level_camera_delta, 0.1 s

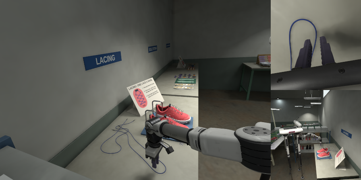R 53 581 539, 0 100 0, -53 -1 -85, 18. Base. Camera 639, -3 32 95, 100 9 0

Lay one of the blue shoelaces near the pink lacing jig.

R501504500
